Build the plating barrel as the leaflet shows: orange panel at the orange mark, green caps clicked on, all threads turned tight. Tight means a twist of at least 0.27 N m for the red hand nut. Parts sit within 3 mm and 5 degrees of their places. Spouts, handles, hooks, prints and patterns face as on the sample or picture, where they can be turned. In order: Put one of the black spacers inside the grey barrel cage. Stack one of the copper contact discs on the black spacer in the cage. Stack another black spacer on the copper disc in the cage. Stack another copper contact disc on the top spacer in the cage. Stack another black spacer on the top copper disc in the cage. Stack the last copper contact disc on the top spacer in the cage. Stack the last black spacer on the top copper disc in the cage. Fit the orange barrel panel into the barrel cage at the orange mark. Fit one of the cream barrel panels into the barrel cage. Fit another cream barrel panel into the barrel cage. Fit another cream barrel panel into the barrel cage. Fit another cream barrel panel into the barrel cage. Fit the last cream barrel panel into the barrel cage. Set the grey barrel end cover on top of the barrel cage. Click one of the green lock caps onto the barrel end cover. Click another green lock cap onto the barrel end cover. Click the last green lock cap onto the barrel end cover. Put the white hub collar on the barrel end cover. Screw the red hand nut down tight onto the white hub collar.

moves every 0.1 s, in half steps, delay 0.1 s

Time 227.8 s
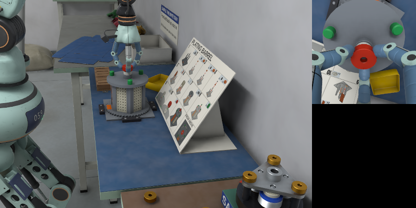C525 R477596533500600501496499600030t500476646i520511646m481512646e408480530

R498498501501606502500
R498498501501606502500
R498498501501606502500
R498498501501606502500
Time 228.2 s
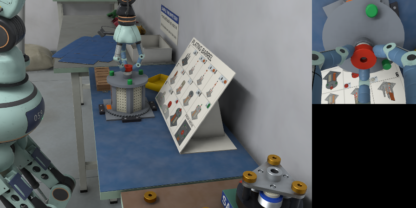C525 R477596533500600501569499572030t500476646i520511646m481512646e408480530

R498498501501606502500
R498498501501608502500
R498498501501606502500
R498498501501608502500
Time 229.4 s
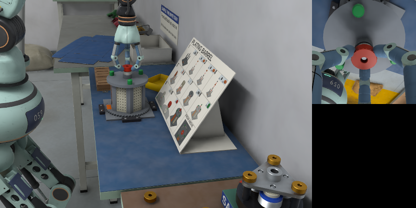C525 R477596533500600501496501400030t500477646i521511646m481512646e409480530

R501498502501606502500i477489488m523486486
R500498500501608502500
R500498500500606500500
R500498500500598500500
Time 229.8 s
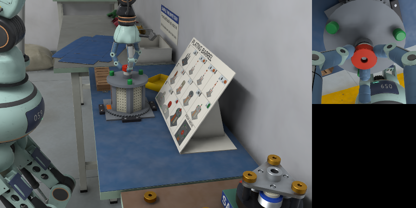C525 R477596533499600501425500434030t500477646i520512646m481512646e409480530

R500498500500564500500
hold
hold
hold
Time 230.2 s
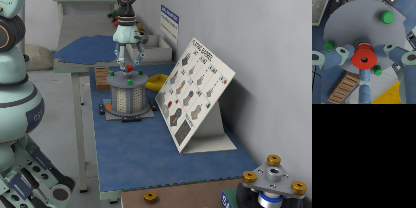C525 R477596533500600501403500476030t500477646i520512646m481512646e409480530

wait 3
R500496500
hold
hold
R500496500500496500500t500510496i488494495m512492494
R500496500500492500500t500499500i499500500m501500500
R500498500500488500500t500498500i502501500m498501500
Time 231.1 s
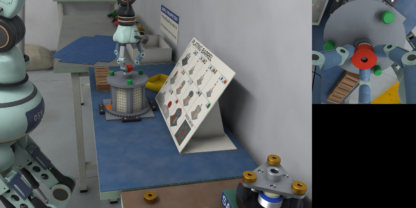C525 R477596533500600501403500475031t500477646i520512646m481512646e409480530

R500498500500478500500t500496500i504501500m497502500
R500498500500444500500t500495500i505502500m495503500
R500500500500410497500t500495500i505502500m495503500
R500500500500396497500i503502500m496502500
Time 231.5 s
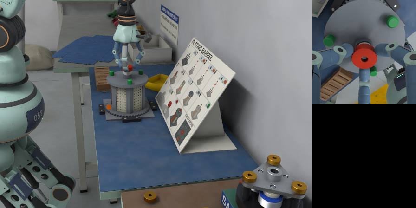C525 R477596533500600501412500453039t500472646i524514646m477514647e409480530

R499500498499392498500m498500500
R500500500499390498500
R500500500500390500500
R500500500500392500500
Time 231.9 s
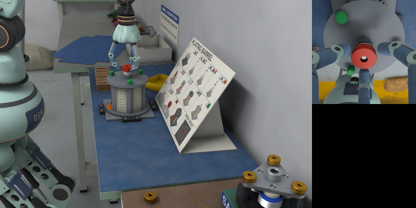C525 R477596533500600501473501404046t500469646i527516646m474516647e408480530

R500500500499390498500
R500500500499390498500
R500500500499390498500
R500500500499392498500
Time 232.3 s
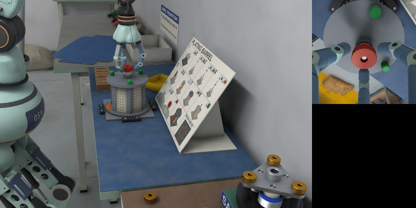C525 R477596533500600501552501415046t500469646i527516646m473515647e408480530

R500500500500392500500
R500500500500390500500
R500500500499392498500
R500500500499390498500
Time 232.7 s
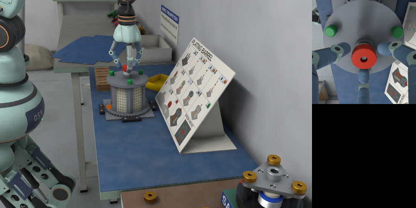C525 R477596533500600501598500480046t500469646i527516646m473515647e408480530

R500500500500390500500
R500500500500392500500
R500500500499392498500
R500500500500390497500
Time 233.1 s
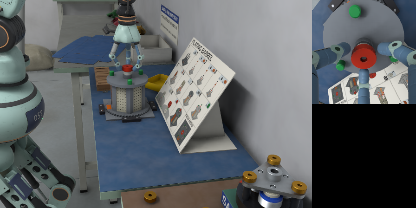C525 R477596533500600501575499567046t500469646i527516646m473515647e408480530

R500500500499392498500
R500500500499392498500
R500500500499390498500
R500500500499392498500
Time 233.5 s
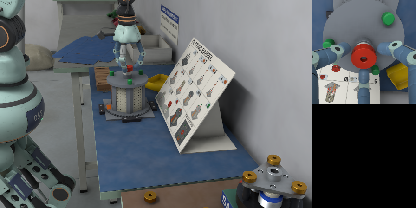C525 R477596533500600501512499599046t500469646i527516646m473515647e408480530

R500500500499392498500
R500500500500392500500
R500500500500392500500
R500500500499392498500
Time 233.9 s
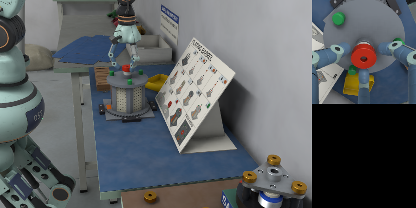C525 R477596533500600501435499576046t500469646i527516646m473515647e408480530

R500500500499398498500
R500500500499436498500
R500500500500478500500
hold
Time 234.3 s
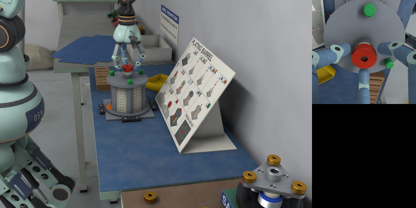C525 R477596533500600501402500519046t500469646i527516646m473515647e408480530

hold
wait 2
R500502500
hold
hold
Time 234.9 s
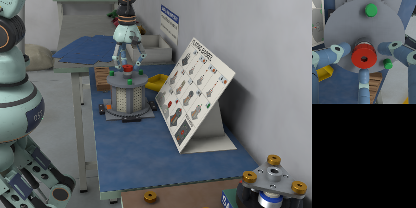C525 R477596533500600501402499517046t500469646i527516646m473515647e409480530

hold
R500500500500504500500t500505500i496498500m504497500
R500500500500508500500
R500500500500510500500t500505500i496498500m505498500
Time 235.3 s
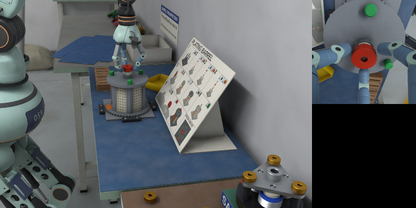C525 R477596533500600501402499519042t500471646i525515646m475514647e409480530

R500500500500514500500t500505500i496498500m505498500
R500500500500524500500t500505500i496498500m505498500
R500500500500538500500t500499500i496498500m504497500
R500500500500566500500t500504498i496497498m505496498
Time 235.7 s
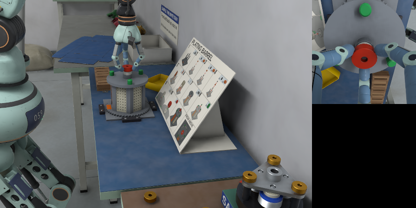C525 R477596533500600501406500534034t500476647i522513647m479513647e409480530

R500502500501590502500t500512495i487492494m514491493
R500502500501604502500t500519492i478488488m522487487
R499500498501608502500t500520491i476487487m523486486
R499500498501606502500
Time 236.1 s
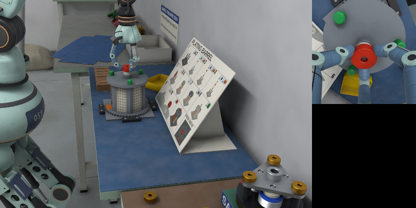C525 R477596533500600501457499590030t500477646i521512646m481512646e409480530

R500500500501606502500
R498500501501606502500i478487487m523486486
R498500501501608502500
R498500501500608503500
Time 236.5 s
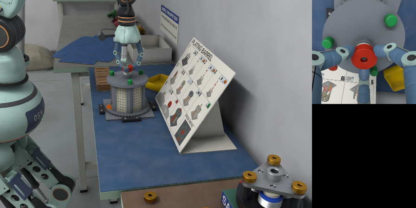C525 R477596533500600501526499597030t500477646i520512646m480512646e409480530

R498500501500606503500
R498500501501606502500
R498500501501606502500
R498500501501606502500
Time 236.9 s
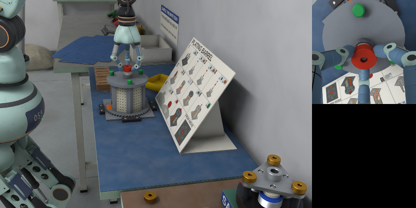C525 R477596533500600501588500548030t500477646i520512646m480512646e409480530

R498500501501606502500
R498500501501606502500
R500500503500606500500
R500500503500606500500
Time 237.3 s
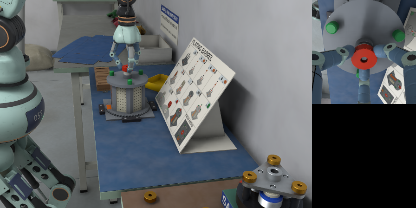C525 R477597533500600501592500461030t500477646i520512646m481512646e409480530

R501500502501608502500
R501500502501608502500
R501498502500606500500
R500498500502606499500
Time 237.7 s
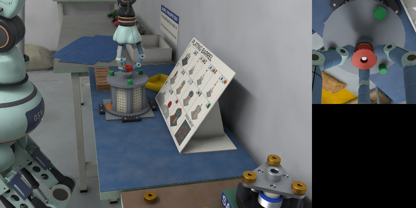C525 R477597533499600501544501410030t500477646i520512646m481512646e409480530

R500500500503606500500
R501500502501606502500
R501498502501606502500
R500500500500606500500
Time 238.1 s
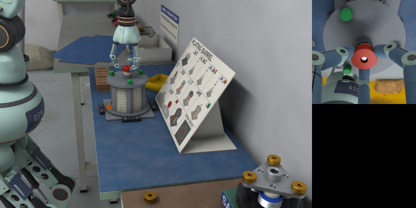C525 R477597533500600501467501406030t500477646i520512646m481512646e409480530

R500500500500608500500
R500498500501606502500
R500500500501600502500
R500500500500562500500
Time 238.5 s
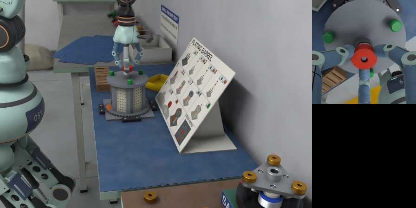C525 R477597533500600501409501458030t500477646i520512646m481512646e409480530

R500498500500522500500
Rm522485486
hold
R500500500500500500500
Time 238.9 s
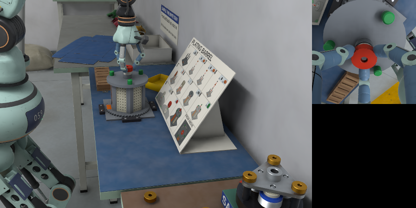C525 R477597533500600501403500475030t500477646i520512646m481511646e409480530

hold
R500498500500498500500t500510496i488493494m512492494
R500498500500494500500t500499500i499500500m501500500
R500500500500490500500t500498500i502501500m498501500
R500500500500486500500t500496500i504502500m497502500
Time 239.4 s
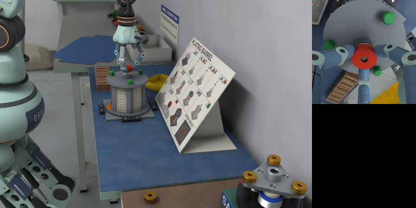C525 R477597533500600501404500473032t500476646i521512646m480512646e409480530

R500500500500462500500t500495500i505502500m495503500
R500500500499424498500t500495500i505502500m495504500
R500500500499400498500t500497500i503501500m496502500
R500500500500392500500
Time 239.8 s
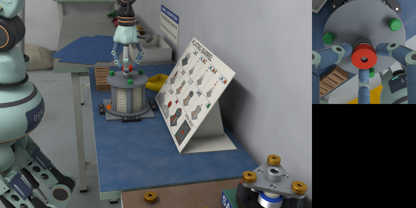C525 R477597533500600501417501444042t500470646i525515646m475514647e409480530

R500500500500392500500
R500500500500390497500
R500500500500392497500
R500500500499392498500
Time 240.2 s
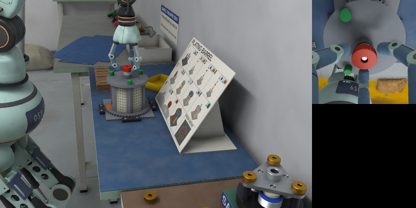C525 R477597534500600501484501401045t500469646i527515646m473515647e409480530

R500500500499392498500
R500500500500392500500
R500500500500392500500
R500500500499394498500
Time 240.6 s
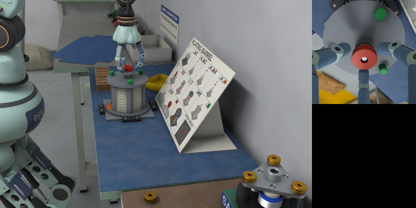C525 R477596533500600501562501421045t500469646i527515646m473515647e409480530

R500500500499392498500
R500500500499392498500
R502500499500392500500
R500500500500392500500
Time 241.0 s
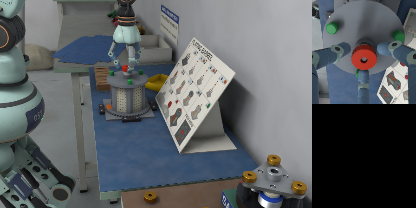C525 R477597533500600501600500491045t500469646i527515646m473515647e409480530

R500500500499392498500
R500500500499392498500
R500500500499390498500
R500500500499392498500
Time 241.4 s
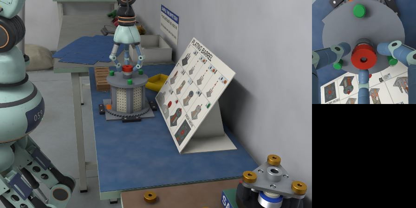C525 R477596533500600501575499567045t500469646i527515646m473515647e409480530

R500500500500392500500
R500500500500392500500
R500500500500392497500
R500500500500392497500
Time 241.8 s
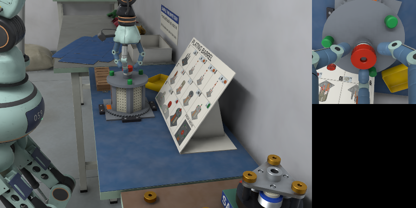C525 R477597533500600501502499600045t500469646i527515646m473515647e409480530

R500500500499390498500
R500500500499392498500
R500500500499392498500
R500500500499392498500
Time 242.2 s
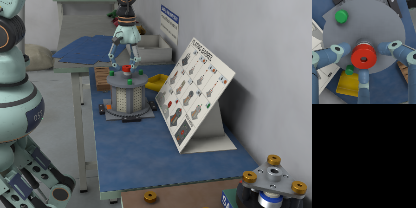C525 R477597533500600501428499570045t500469646i527515646m473515647e409480530

R500500500499416498500
R500500500500458500500
hold
hold
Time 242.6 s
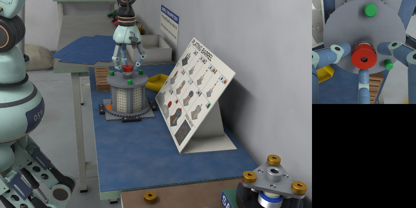C525 R477597533500600501402500518045t500469646i527515646m473515647e409480530

R500500500500506500500t500505500i496498500m504498500
R500500500500508500500
R500500500500510500500m504498500
R500500500500516500500t500505500i496498500m504498500
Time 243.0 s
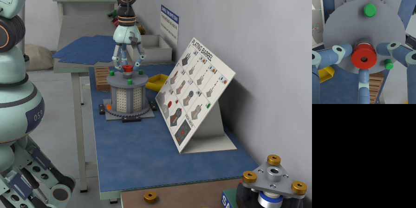C525 R477597533500600501402499520040t500473646i524514646m475514647e409480530

R500500500500524500500i496498500m504498500
R500500500500536500500t500499500m504498500
R500500500500566500500t500501500i499500500m501499500
R500500500501592502500t500509497i490495496m509494496
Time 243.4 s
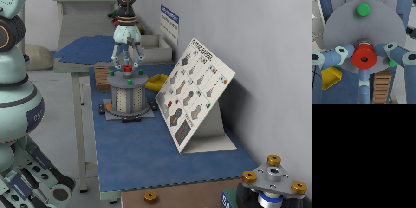C525 R477596533500600501407500538034t500475647i522512647m479512647e409480530

R500500500501604502500t500517493i482490491m518489490
R500502500501606502500t500521490i476487486m524486486
R498500501501608502500
R498500501501606502500
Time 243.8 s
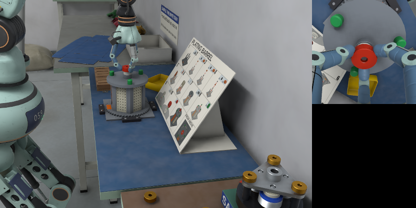C525 R477597533500600501458499591031t500477646i521511646m480512646e409480530

R498500501500606503500t500519491
R498498501500608503500
R498500501501608502500
R498500501501606502500
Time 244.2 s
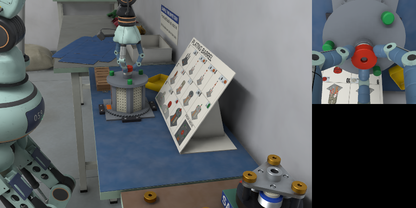C525 R477597533500600501536499593030t500477646i520512646m480512646e409480530

R500498500501606502500
R501500502501606502500
R500500503501606502500
R500498500501608502500
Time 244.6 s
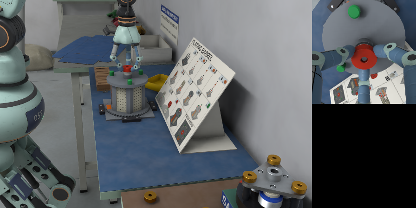C525 R477597533500600501592500539030t500477646i520512646m480512646e409480530

R500500500501608502500
R501500502500606500500
R501498502500604500500
R500500500501606502500
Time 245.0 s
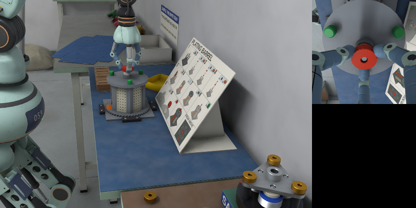C525 R477597533500600501587500451030t500477646i520512646m480512646e409480530

R500500500503608500500
R500498500501608502500
R500498500501606502500
R501500502500606500500
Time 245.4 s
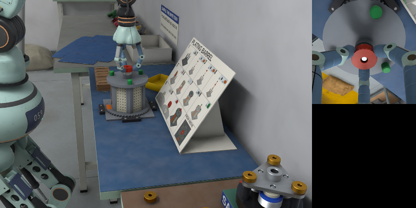C525 R477597533499600501525501403030t500477646i521512646m480512646e409480530

R500500500500606500500
R500498500501606502500
R500500500501606502500
R500500500500606500500
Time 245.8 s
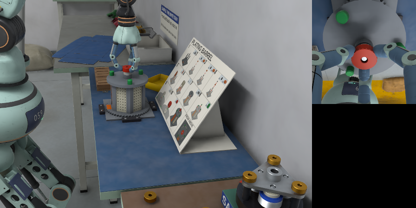C525 R477597533500600501457501410030t500477646i521512646m480512646e409480530

R500498500500606500500
R500498500501600502500
R500500500501562502500
R500500500500522500500i478487487m522485486
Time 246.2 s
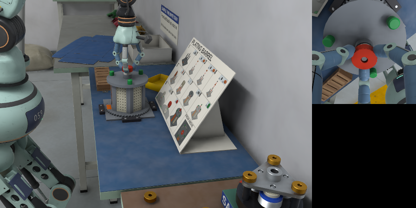C525 R477597533500600501406500467030t500477646i521511646m480512646e409480530

hold
hold
R500498500500496500500t500514494i483490491m517489491
R500498500500492500500t500505498i494496498m506496498
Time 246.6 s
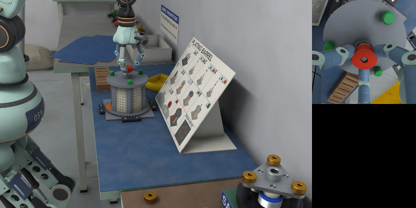C525 R477597533500600501403500476030t500477646i521511646m480511646e409480530

R500500500500488500500t500499500i501500500m499501500
R500500500500478500500t500497500i503501500m498502500
R500500500499444498500t500495500i504502500m496503500
R500500500499408498500t500494500i505503500m495504500
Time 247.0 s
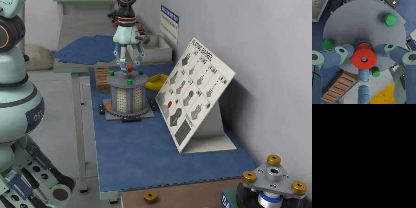C525 R477597533500600501406500466035t500475646i522513646m478512646e409480530

R500500500499392498500t500496500m496503500
R500500500500392500500i502501500m498501500
R500500500500392500500
R500500500500392497500
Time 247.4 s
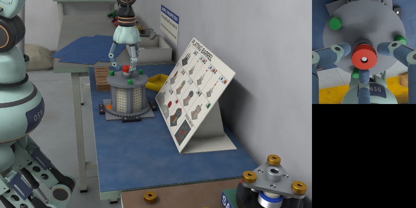C525 R477597533500600501454501411045t500470646i527515646m474515646e409480530

R500500500500392497500
R500500500499392498500
R500500500499390498500
R500500500500392500500
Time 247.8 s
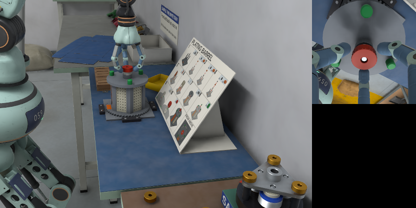C525 R477597533500600501534501406045t500470646i527515646m474515646e409480530

R500500500500392500500
R500500500499392498500
R500500500499392498500
R500500500499390498500
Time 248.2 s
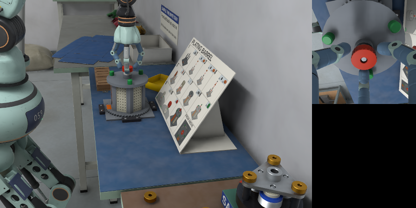C525 R477597533500600501595500470045t500470646i527515646m474515646e409480530

R500500500499390498500
R500500500499390498500
R500500500500392500500
R500500500500392500500
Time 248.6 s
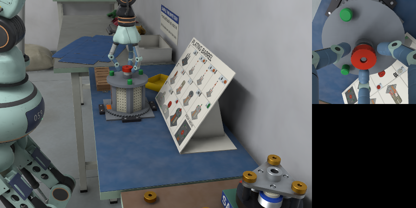C525 R477597533500600501591499541045t500470646i527515646m474515646e409480530

R500500500499392498500
R500500500499390498500
R500500500499390498500
R500500500499390498500
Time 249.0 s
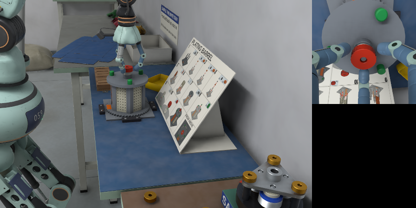C525 R477597533500600501532499595045t500470646i527515646m474515646e409480530

R500500500499392498500
R500500500499392498500
R500500500500394500500
R500500500500390500500
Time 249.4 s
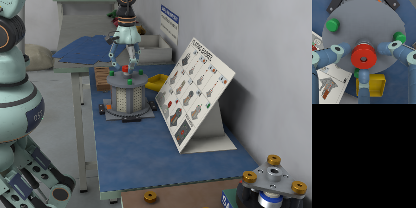C525 R477597533500600501453499588045t500470646i527515646m474515646e409480530

R500500500499390498500
R500500500500398497500
R500500500502438499500
R500500500500478500500
